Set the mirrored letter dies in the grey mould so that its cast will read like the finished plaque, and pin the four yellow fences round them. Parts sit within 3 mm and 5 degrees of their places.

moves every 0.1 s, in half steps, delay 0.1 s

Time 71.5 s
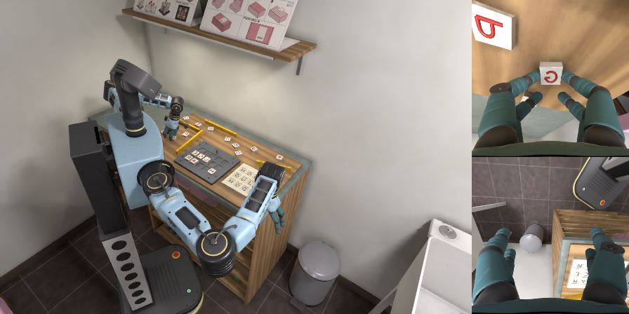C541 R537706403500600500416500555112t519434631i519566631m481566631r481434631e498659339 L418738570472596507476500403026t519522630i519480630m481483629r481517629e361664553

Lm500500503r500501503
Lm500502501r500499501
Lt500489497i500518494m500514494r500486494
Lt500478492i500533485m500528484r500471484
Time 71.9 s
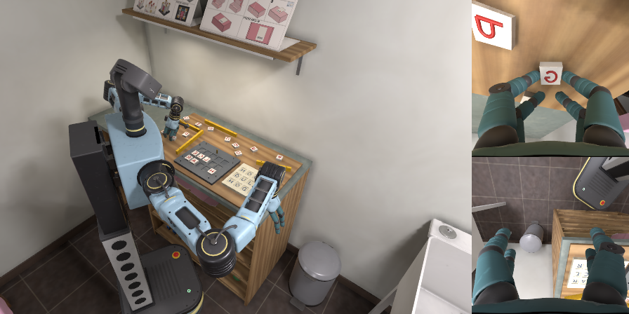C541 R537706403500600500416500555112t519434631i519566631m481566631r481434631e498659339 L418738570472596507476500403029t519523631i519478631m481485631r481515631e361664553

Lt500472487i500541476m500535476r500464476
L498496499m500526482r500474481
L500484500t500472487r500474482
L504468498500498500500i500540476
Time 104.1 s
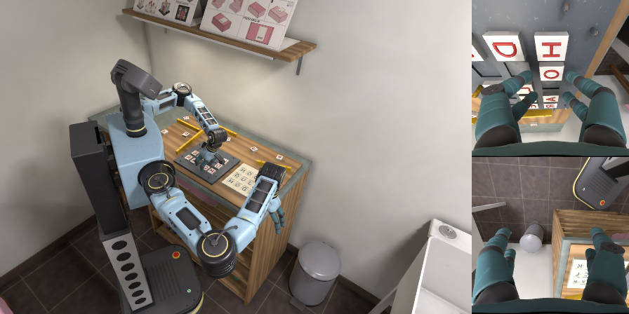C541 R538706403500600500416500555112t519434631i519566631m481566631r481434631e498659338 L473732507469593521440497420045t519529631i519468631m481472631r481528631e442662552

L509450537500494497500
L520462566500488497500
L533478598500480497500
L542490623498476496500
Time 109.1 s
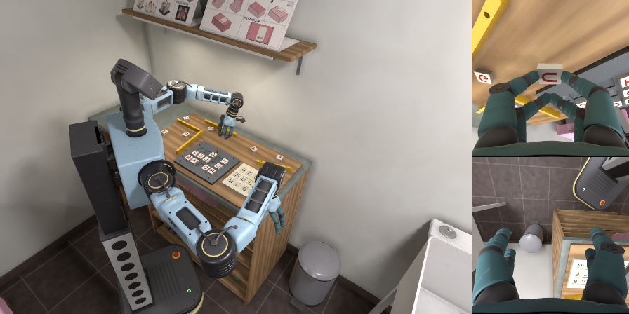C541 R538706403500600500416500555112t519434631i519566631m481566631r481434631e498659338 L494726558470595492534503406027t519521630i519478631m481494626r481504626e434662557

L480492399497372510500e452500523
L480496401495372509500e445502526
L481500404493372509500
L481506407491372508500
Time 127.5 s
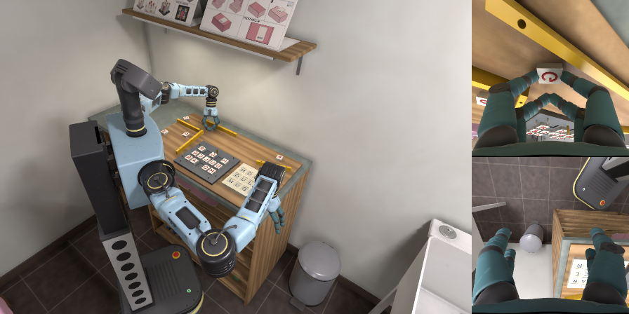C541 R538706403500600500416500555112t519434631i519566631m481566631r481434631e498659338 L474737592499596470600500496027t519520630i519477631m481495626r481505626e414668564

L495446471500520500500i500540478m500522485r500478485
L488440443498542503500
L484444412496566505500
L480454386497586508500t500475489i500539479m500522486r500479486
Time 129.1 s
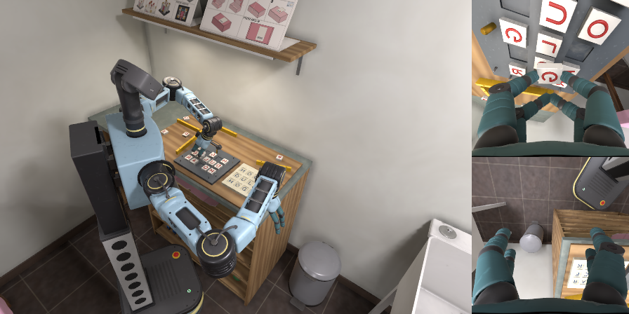C541 R538706403500600500416500555112t519434631i519566631m481566631r481434631e498659338 L465726518469590531451513414027t519520630i519477631m481495626r481505626e433659557

Re503500500 L493518457502534501500e545484471
L496512479e525488484
L498506493499504502500
hold
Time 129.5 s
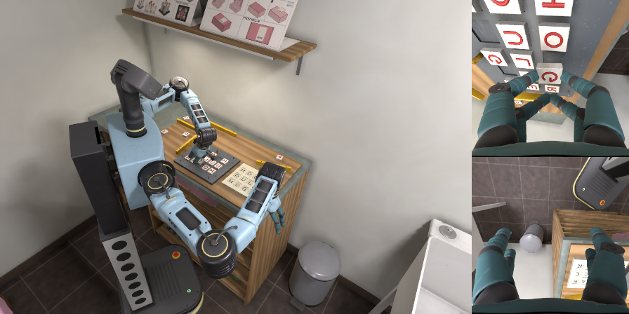C541 R538706403500600500416500555112t519434631i519566631m481566631r481434631e498659338 L464729512473589537439514422027t519520630i519477631m481495626r481505626e439657554

hold
L497498500498500499500
hold
hold
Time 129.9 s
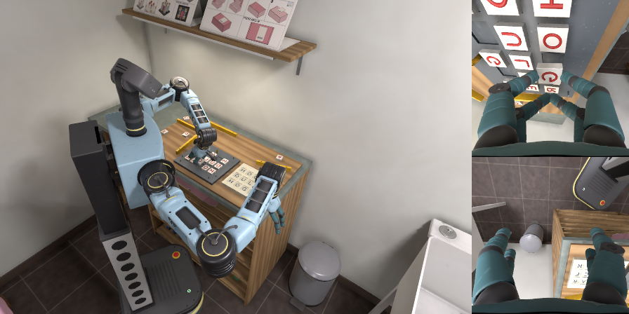C541 R538706403500600500416500555112t519434631i519566631m481566631r481434631e498659338 L464729512473589536439513422027t519520630i519477631m481495626r481505626e439657553

L497508500
L496516499
L496522499
L497520500t500476490m500521487r500479487
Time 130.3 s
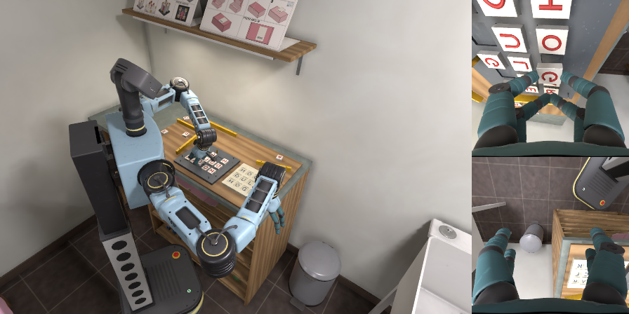C541 R538706403500600500416500555112t519434631i519566631m481566631r481434631e498659338 L464731512473589536439513422027t519520630i519477631m481495626r481505626e439658553

L497516500
L497512500
L497508498
L499504494
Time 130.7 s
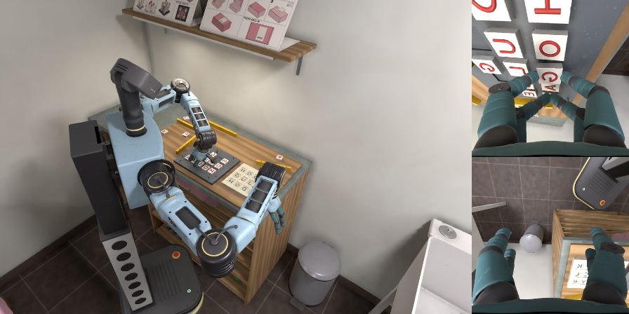C541 R538706403500600500416500555112t519434631i519566631m481566631r481434631e498659338 L464734512473589536439513422027t519521630i519477631m481495626r481505626e440659553

hold
hold
hold
L497498500496500502500t500482494i500530487m500516491r500485491
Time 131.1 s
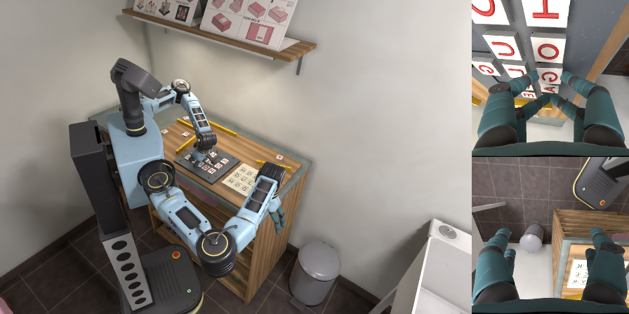C541 R538706403500600500416500555112t519434631i519566631m481566631r481434631e498659338 L464734511473589536439513422027t518520630i519477631m481495626r481505626e440660553

L499498502495500504500t500494498i500511497m500506497r500495497
L499498502495500504500t500501500i500499500m500499500r500501500
L499500502495500504500t500503500i500497500m500497500r500503500
Lt500505500i500495500m500495500r500504500
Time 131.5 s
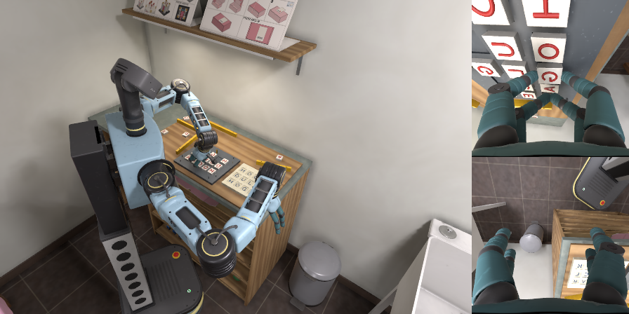C541 R538706403500600500416500555112t519434631i519566631m481566631r481434631e498659338 L464734511471590534439510422031t518522631i519475631m481493627r481507627e440660553

Lt500509500i500492500m500484503r500516503
Lt500507501i500494500m500482504r500518504
Lt500502500i500499499m500484503r500517503
Lt500499500i500501500m500490502r500511502
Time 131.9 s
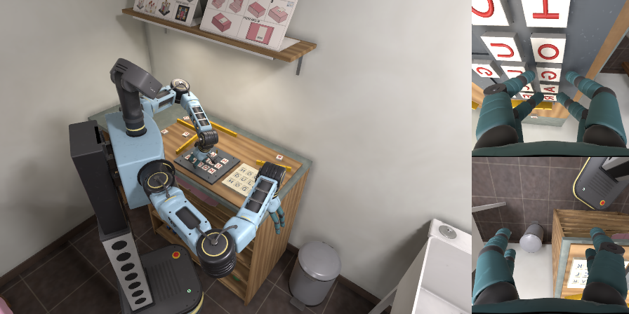C541 R538706403500600500416500555112t519434631i519566631m481566631r481434631e498659338 L464734511471590532439508421044t518530631i519470631m481479630r481520630e439660553

hold
Lm500497501
L496500502
hold
L496500502m500499500r500501500
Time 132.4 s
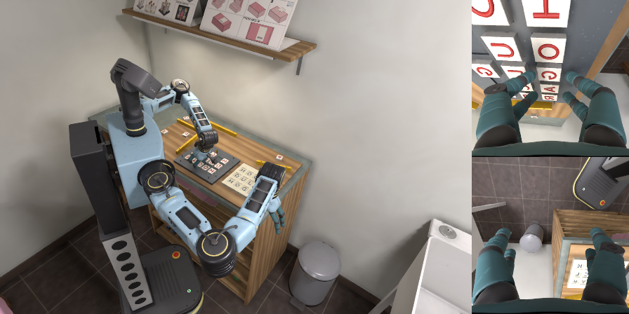C541 R538706403500600500416500555112t519434631i519566631m481566631r481434631e498659338 L464734512471590533439508421042t518529631i519471631m481472631r481528631e439660553

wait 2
L496486502
L497470500t500500501
L497448500
L497434500
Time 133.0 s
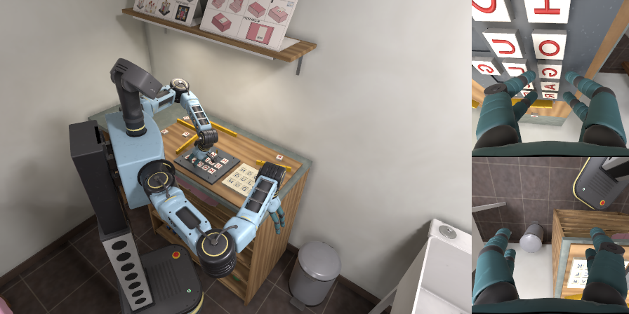C541 R538706403500600500416500555112t519434631i519566631m481566631r481434631e498659338 L464732512471590533439508421042t518529631i519471631m481471631r481529631e439659554

L497434500
L497444500t500500499e494460498
L499464502e500464493
L499480502e500468493
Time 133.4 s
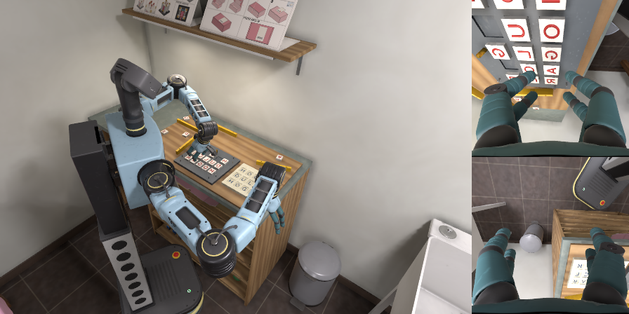C541 R538706403500600500416500555112t519434631i519566631m481566631r481434631e498659338 L464721512471590532439508422042t518529632i519471631m481471631r481529631e437654555

hold
hold
hold
hold
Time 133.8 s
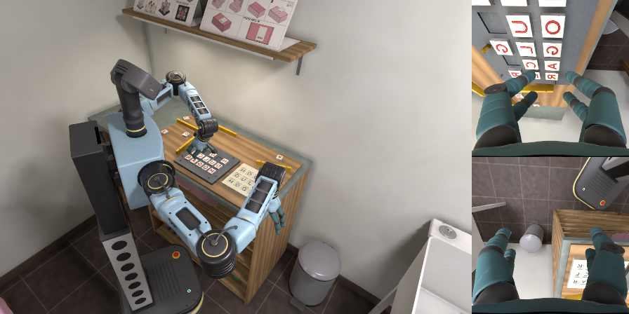C541 R538706403500600500416500555112t519434631i519566631m481566631r481434631e498659338 L464719512471590533439508422042t518529631i519471631m481471631r481529631e437650554

B502497498
B508487491
B515473481
B522461472
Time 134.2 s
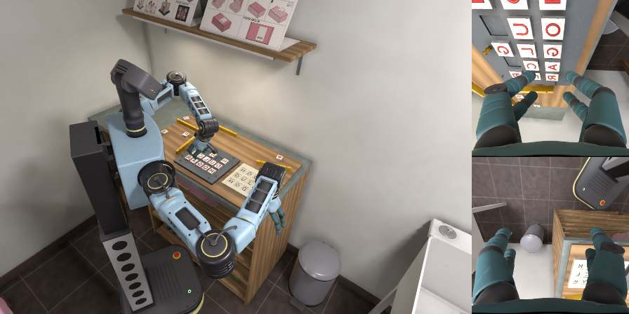C541 R538705401500600500417500556112t519434631i519566631m481566631r481434631e499659336 L466719511471590533438508422042t518529631i519471631m481471631r481529631e440650552

B526454467
B528451465
B526454468
B521462473
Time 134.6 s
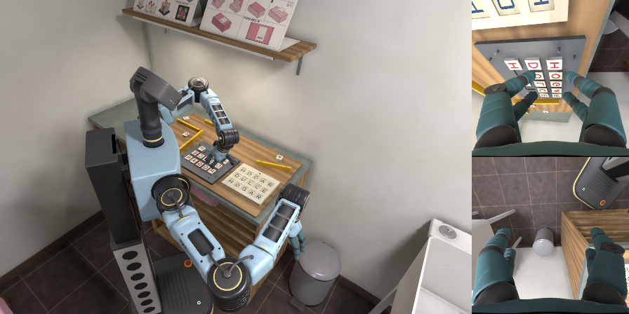C541 R556707373499600500423499564112t519434631i519566631m481566631r481434631e508659311 L495719490474590536430508429042t518529631i519471631m481471631r481529631e475650533

B515474481
B507487490
hold
hold
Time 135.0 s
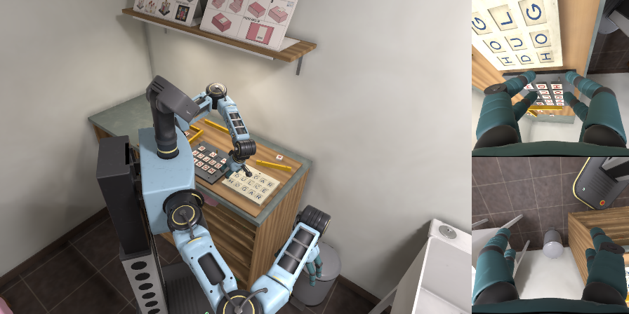C541 R561706360499600500426499568112t519434631i519566631m481566631r481434631e511659303 L506719479476590537427508433042t518529631i519471631m481471631r481529631e485650526

hold
hold
hold
hold
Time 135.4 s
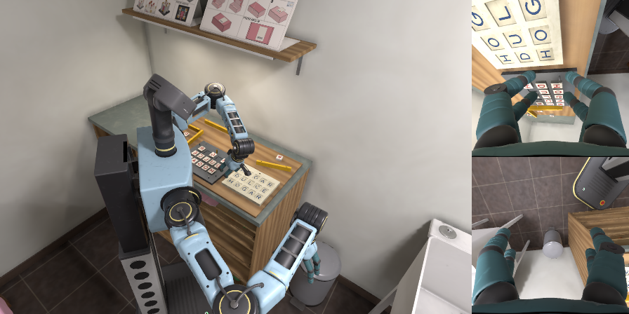C541 R560706361500600500426500568112t519434631i519566631m481566631r481434631e510659303 L505719480476590537427508432042t518529631i519471631m481471631r481529631e485650526

hold
hold
hold
hold
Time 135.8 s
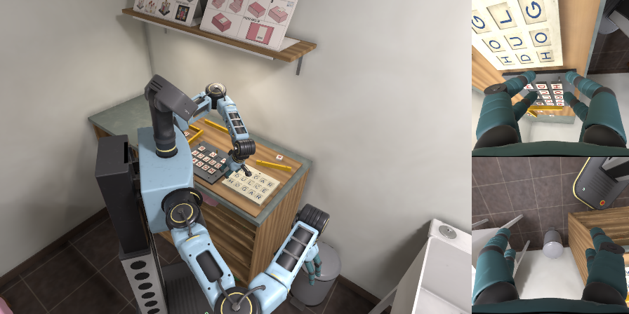C541 R560706361500600500426500568112t519434631i519566631m481566631r481434631e510659303 L505719480476590537427508432042t518529631i519471631m481471631r481529631e485650526

hold
L495498506500494500500t500499500i500503499m500503499r500498500
L489498514500482500500t500496499i500508498m500508498r500492498
L476498534498458499500t500499500i500503499m500503499r500497499
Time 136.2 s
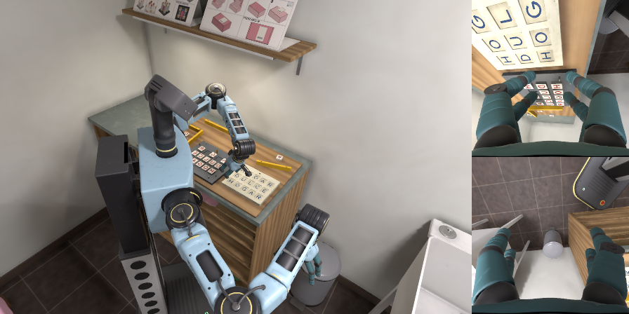C541 R560706361500600500426500568112t519434631i519566631m481566631r481434631e510659303 L505719480475590536428508431040t518528631i519472631m481472631r481528631e484650527

L463498555498432499500i500499500m500499500r500501500
L453500575497406498500m500496501
L444500588497388498500i500497501r500503501
L442500594498378499500
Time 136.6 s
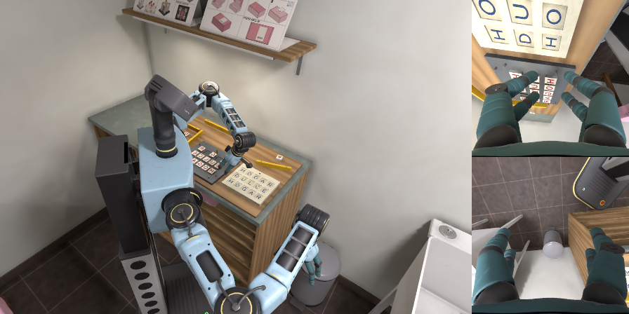C541 R560706361500600500426499568112t519434631i519566631m481566631r481434631e510659303 L500718488466590525455508411037t518527631i519474630m481474630r481526630e474651534

L443500597500374497500
L444500596500374497500
L447500598501374498500
L450500598501374498500
